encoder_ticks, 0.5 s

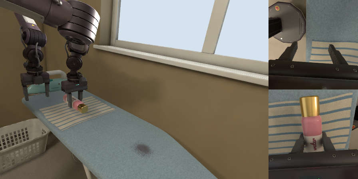R joints 73 22 -98 84 -74 -14 61, 464 -68 942, 0 0 -100, -100 -2 0, 41. L joints 94 23 -127 114 -56 -11 87, 348 94 950, 0 0 -100, 100 1 0, 81. Torso joints 890. Base. Camera 125 -717 1289, 73 60 -33, 66 -74 12
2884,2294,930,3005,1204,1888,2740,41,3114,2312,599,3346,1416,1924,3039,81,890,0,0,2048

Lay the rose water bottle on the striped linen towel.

2833,2209,911,2918,1247,1860,2741,58,3114,2313,599,3347,1417,1924,3038,81,890,0,0,2048
